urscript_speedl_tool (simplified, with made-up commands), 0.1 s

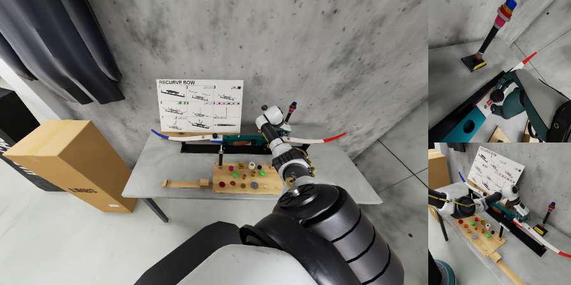R 391 619 631, 2 100 0, 94 -1 33, 40, tips 15 20 125, 24 75 126, 6 75 126, -10 40 62, -21 39 56. Base. Head -34 47. Camera 756, 0 73 68, 100 0 0

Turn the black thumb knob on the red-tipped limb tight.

speedl(in_tool([-0.076, 0.050, -0.002, 0.05, 0.00, 0.00]), a=5)
rq_move(150)
set_thumb([0.000, 0.000, 0.000])
set_index([0.000, 0.000, 0.000])
set_middle([0.000, 0.000, 0.000])
set_ring([0.000, 0.000, 0.000])
set_little([0.000, 0.000, 0.000])
set_base([0.000, 0.000, 0.00])
set_head([0.00, 0.00])
